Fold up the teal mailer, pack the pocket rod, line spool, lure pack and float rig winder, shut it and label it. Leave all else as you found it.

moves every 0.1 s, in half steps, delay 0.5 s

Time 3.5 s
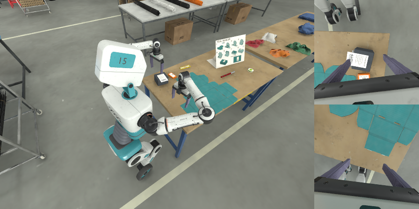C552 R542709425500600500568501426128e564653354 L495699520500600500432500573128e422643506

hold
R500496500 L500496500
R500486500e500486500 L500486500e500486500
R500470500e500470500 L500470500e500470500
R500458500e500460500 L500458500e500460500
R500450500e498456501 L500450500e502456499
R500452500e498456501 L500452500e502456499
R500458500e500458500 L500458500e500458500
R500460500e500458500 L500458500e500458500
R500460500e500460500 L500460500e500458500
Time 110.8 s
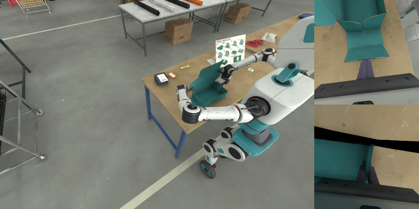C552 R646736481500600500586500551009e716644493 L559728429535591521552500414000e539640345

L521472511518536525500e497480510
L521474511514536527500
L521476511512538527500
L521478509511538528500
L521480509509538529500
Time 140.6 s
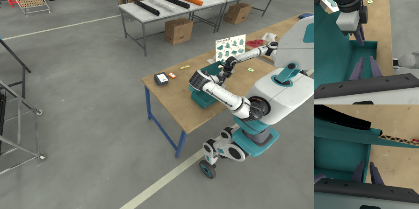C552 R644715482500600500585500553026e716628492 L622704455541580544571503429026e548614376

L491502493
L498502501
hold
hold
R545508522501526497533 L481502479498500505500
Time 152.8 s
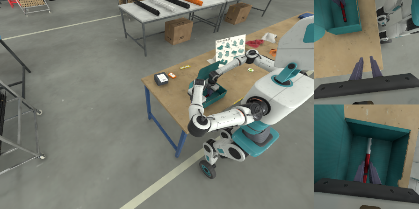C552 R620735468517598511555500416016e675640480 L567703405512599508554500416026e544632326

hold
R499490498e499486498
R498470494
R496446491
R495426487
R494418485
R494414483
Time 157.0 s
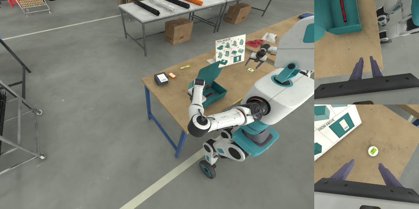C552 R754715557519592534587500451096e775639469 L567703405512599508554500416026e544632326

hold
hold
hold
R501532502
R501564504
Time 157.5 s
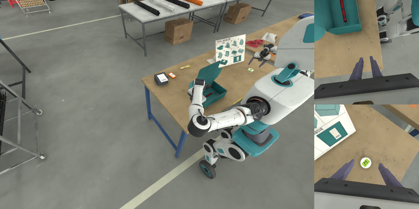C552 R764716564519591536589500454096e774639470 L567703405512599508554500416026e544632326

R503572507
R504562509
R505546507
R503530503
R503514501
hold
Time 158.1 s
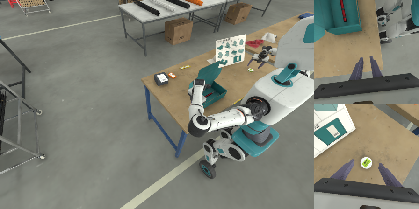C552 R764725565519591536589500454096e771640473 L567703405512599508554500416026e544632326

R498500501
hold
R500500500
hold
hold
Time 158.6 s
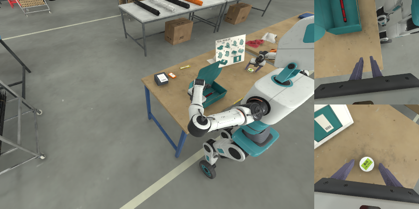C552 R764735566519591536589500454096e768642475 L567703405512599508554500416026e544632326

hold
R500500500500500500460
R500500500500500500460
R500500500500500500460
R500500500500500500460
R500500500500500500460
R500500500500500500490
R500500500500500500490
R500500500500500500490
R500488500500500500490
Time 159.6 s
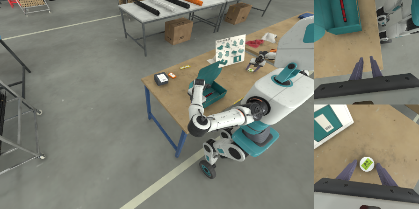C552 R764735566519591536589500454056e768642475 L567703405512599508554500416026e544632326

R500466500500500500490
R500444500
R500428500
R500440500
R502472499
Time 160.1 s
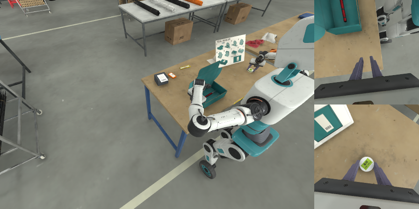C552 R764735566519591536589500454054e769642475 L567703405512599508554500416026e544632326

hold
hold
R498500501
hold
R500500500
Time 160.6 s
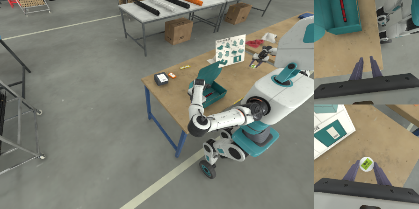C552 R764720566519591536589500454054e772640472 L567703405512599508554500416026e544632326

R478494482498494501500
R439484452498486501500
R412476431498480501500
R403474425498478501500
R403474425496476501500
R403474425494476502500
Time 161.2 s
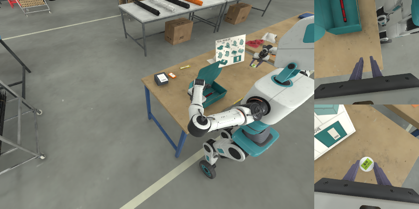C552 R762719565518592536590500456054e773640471 L567703405512599508554500416026e544632326

R403476423494478502500
R403476423496478501500
R403476423496476501500
R401476424496476500500
R401476424496476500500
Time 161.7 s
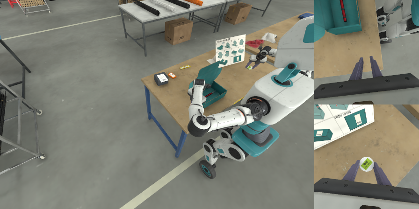C552 R737712545510592538597500475054e780641464 L567703405512599508554500416026e544632326

R403478423496476501500e471476532 Le502500499
R403486423496478501500
R401494424499478503500
R401506424501476502500
R403510423501476502500
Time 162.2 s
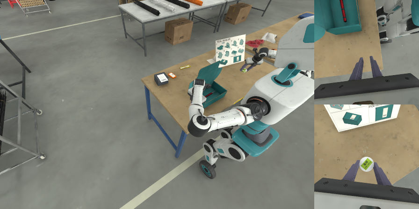C552 R710705524502593537600499497054e777640467 L567703405512599508554500416026e544632326

R403510423501476502500e415476551
R401510424501476502500e401474550
R401512424501478502500e389478546
R403512423501478502500e382486538
R403510423501476502500e380488528
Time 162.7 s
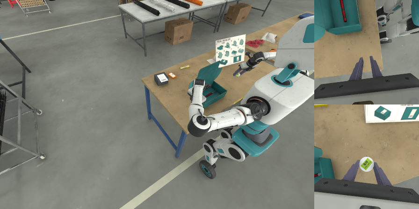C552 R683704503493593537598500519054e762633479 L567703405512599508554500416026e544632326

R403510423501476502500
R401510424501476502500
R400510422501476502500
R425508438501482502500
R466504472
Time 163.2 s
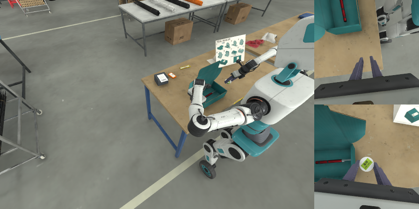C552 R656707481485592536592500540054e730627491 L567703405512599508554500416026e544632326

hold
R501500502
hold
hold
hold
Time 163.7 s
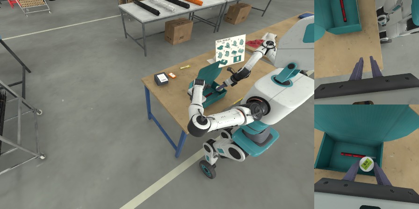C552 R635710465479592534584499554054e703628491 L567703405512599508554500416026e544632326

R504534500
R506566500
R507574502
R508566504
R508560504
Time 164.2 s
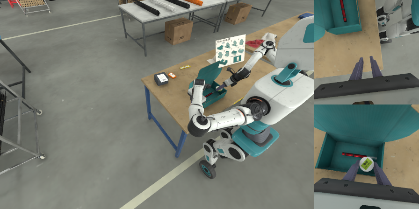C552 R635710465478592534584500554054e703628491 L567703405512599508554500416026e544632326

R508554504
R508540504
R505524502
R503512501
hold
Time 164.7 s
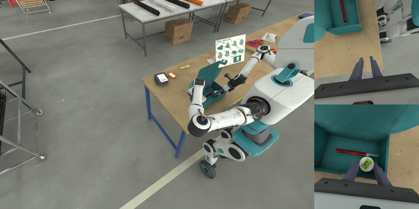C552 R637728465478592534584500554054e702639492 L567703405512599508554500416026e544632326

hold
hold
R499500498500500500510
R499500498500500500508
hold
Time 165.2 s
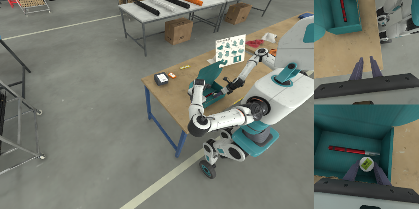C552 R638734466478592534584500554054e702643492 L567703405512599508554500416026e544632326

hold
R500498500
R497480499e496482500
R495458498e497466499
R492436495
R490420495
R487414494
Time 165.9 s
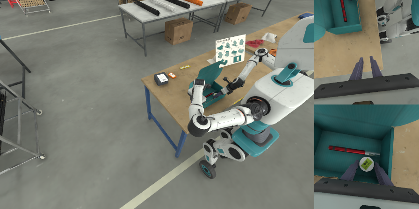C552 R638734466478592534584500554062e702643492 L567703405512599508554500416026e544632326

R489420493
R494452496
hold
R500500500
hold
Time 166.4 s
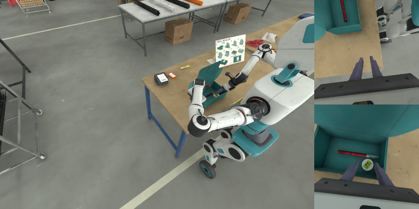C552 R635716464478591534584500554062e702631491 L567703405512599508554500416026e544632326

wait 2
R535496514490528502500
R573492528479556506500
R587490531475566507500
R588492529474566505500
R586492530474566504500
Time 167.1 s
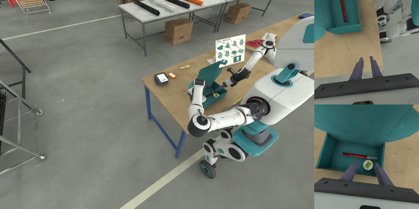C552 R635710464478592534584500554062e702628490 L567703405512599508554500416026e544632326

R583492528474566504500e610506484
R581490529474566505500e610506474
R581490529474566505500e613512464
R581490527474566504500
R581490527474564504500
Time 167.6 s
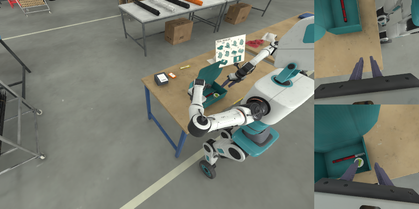C552 R654707471489597523599511503062e730631492 L567703405512599508554500416026e544632326

R581488527474564504500
R574490526476560505500
R545494517486538503500
hold
hold
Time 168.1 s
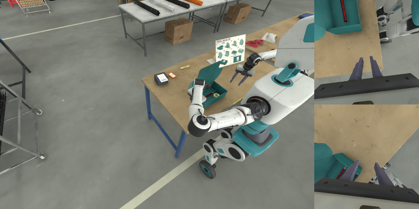C552 R677704479492600503580508441062e760635481 L567703405512599508554500416026e544632326

hold
hold
B499500500
B494500503
B484500508
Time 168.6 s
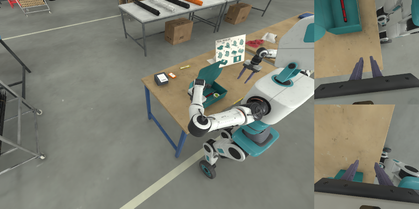C552 R690703483487599492554500416062e771638473 L567703405512599508554500416026e544632326

B472500514
B461499519
B452499524
B445499528
B440498530
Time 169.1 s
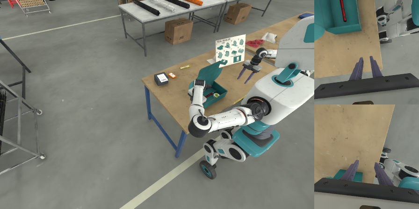C552 R690703481488599492555500417062e772637471 L568703402512599508555500416026e546632322

B437498531
R500500500 B436498532
L499500498 B438498531
B441498529
B447499527
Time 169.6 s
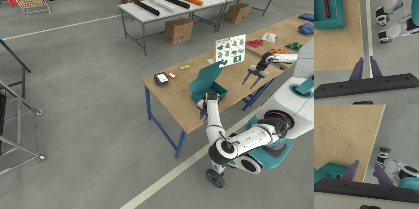C552 R695703460489599491563500422062e777637458 L582703369511599509562500422026e567632288

L501500502 B454499523
B464499518
R501502502 B474500513
B485500508
hold
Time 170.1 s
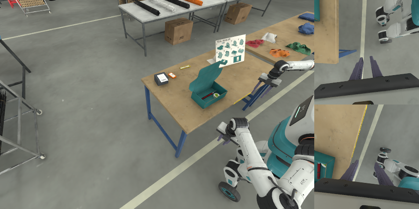C552 R705703434490599490572500430062e786637442 L603703330510599511571501430026e597632248

hold
hold
L500500500
hold
hold
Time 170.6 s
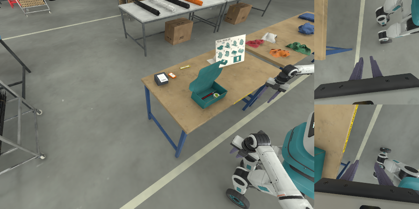C552 R709703425490599490575500433062e791637436 L612703317509599511574501433026e610632235

hold
B500500501
B500500505
B500500513
B501500521
L499500498 B501500528
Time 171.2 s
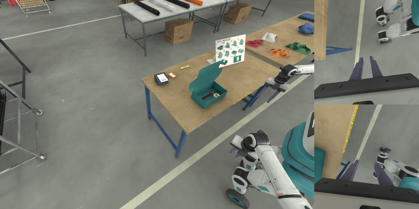C552 R709703425490599489575500433062e790637436 L612703318509599511574500433026e609632235

B501500534
B501500541
R497500499 B501500548
B501500554
B501500559
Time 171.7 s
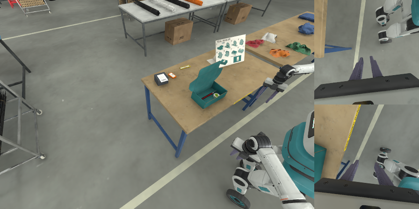C552 R704703425491599489578500437062e783637441 L611703312509599511577500436026e614632229

B501500564
L501500497 B501500568
B501500572
B502500575
B502500578
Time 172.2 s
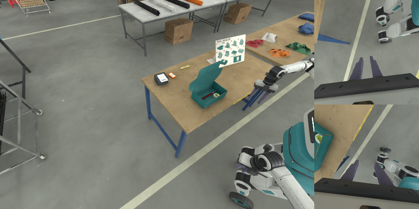C552 R683703420493599487588500452062e757637450 L613703292507599513587500451026e632632210

B502500580
B501501581
B501501582
B502500582
B502500581
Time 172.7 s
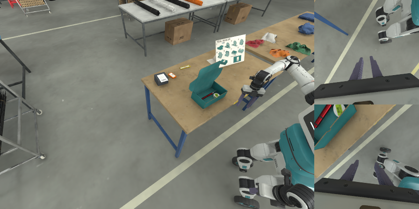C552 R656703405497599486597500478062e717637455 L623703264503599514597501477026e665632189

B501500579
B501500577
B502500575
B502500571
B501500567
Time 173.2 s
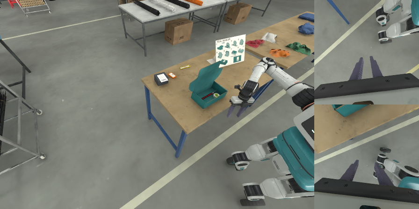C552 R630703380502599486600500509062e673637446 L643703235498599514600501508026e707632177

B501500562
B501500557
L498500501 B501500551
B501500546
B501500539
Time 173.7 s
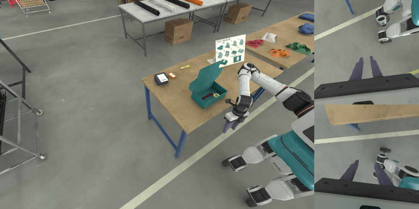C552 R614703351506599487593500537062e637637427 L669703216494599513593500537026e745632179

B501500532
R501500502 B500500525
L498500501 B500500518
R499500503 B500500510
hold
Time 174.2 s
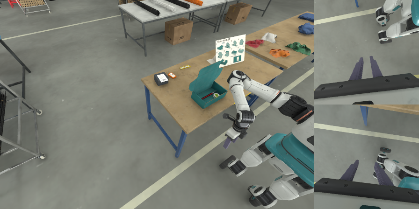C552 R609703329508599488583500555062e617637409 L689703208492599512584501555026e770632186

hold
hold
hold
hold
B502500499
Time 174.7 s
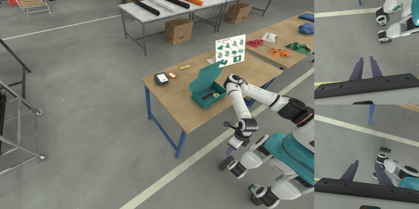C552 R608703321509599489579500561062e612637403 L697703206491599511580500561026e777632189

B506500497
B509500495
B512500493
B516500491
B519500489
B522500487
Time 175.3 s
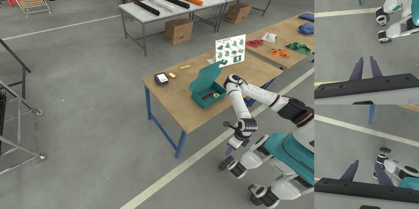C552 R608703321509599489579500561062e612637403 L696703206491599511580500560026e776632188

B526499486
B529499484
B532500482
B535500480
R500500500 B538499479
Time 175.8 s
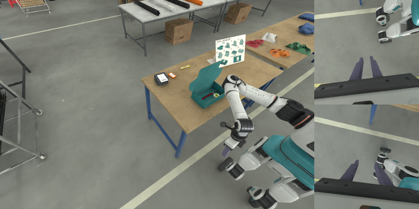C552 R601703320508599488581500558062e608638402 L685703201492599511582500558026e763632180

L498500501 B540499477
B543499476
B546499474
B549499472
B552499471
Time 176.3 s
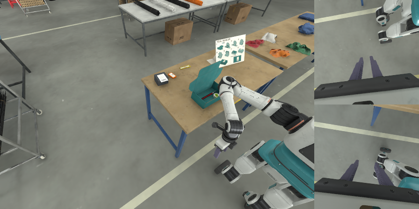C552 R588703318507599488585500552062e599638399 L663703194492599512586500552026e738632167

B554498470
B556498468
B558498467
B560498466
B562498465
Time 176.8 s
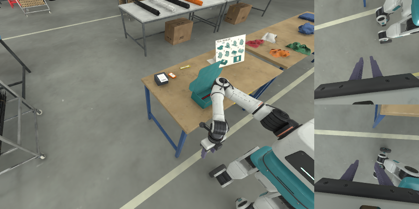C552 R567703317506599487590500544062e587638396 L630703186494599513590500543026e701632151

B564498464
B566498463
B567498462
R501500502 B569497461
B570497460
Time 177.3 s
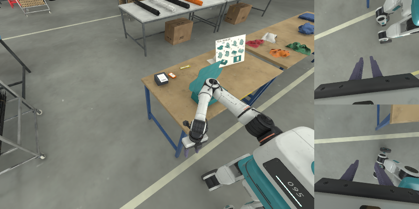C552 R542703318504599486595500532062e571638395 L588703180495599513595500531026e653632137

L498500501 B571497460
B572498459
B573498459
B574497458
B574497458
